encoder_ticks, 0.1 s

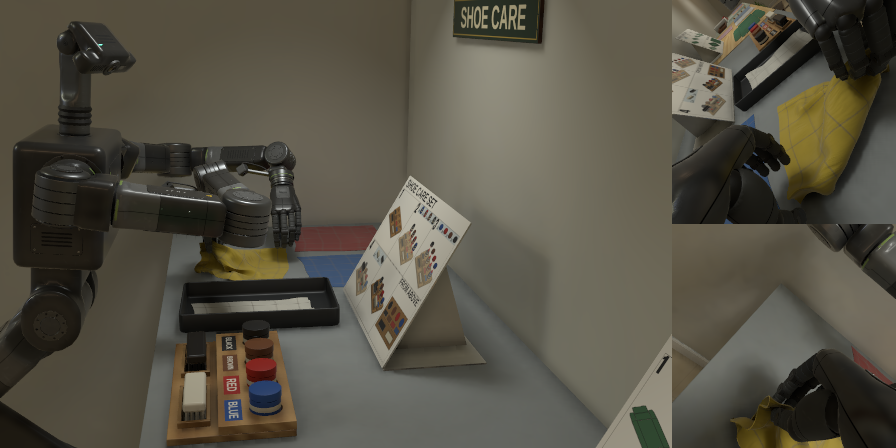R joints 85 -2 -88 104 69 -57 18, 281 219 62, 0 3 -100, -1 100 3, 0, tips 15 40 125, 21 56 126, 4 54 125, -13 49 121, -27 51 110. L joints 69 63 -62 91 113 -78 -67, 457 292 52, 0 -2 -100, 0 100 -2, 51, tips 15 -14 125, 21 -79 126, 4 -80 126, -12 -81 122, -28 -82 109. Torso joints 236. Base. Camera 328 -1640 602, 14 96 -25, 99 -14 0
3012,2020,1046,3229,2832,1395,2255,0,15,40,125,21,56,126,4,54,125,-13,49,121,-27,51,110,2833,2766,1343,3087,3337,1156,1282,51,15,-14,125,21,-79,126,4,-80,126,-12,-81,122,-28,-82,109,236,0,0,2048

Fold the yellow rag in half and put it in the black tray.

3010,2020,1044,3228,2831,1396,2254,0,15,42,124,21,54,125,4,54,125,-13,49,121,-27,51,110,2849,2765,1329,3097,3341,1161,1297,52,15,-13,124,21,-79,126,4,-81,126,-12,-81,122,-28,-82,109,237,0,0,2048
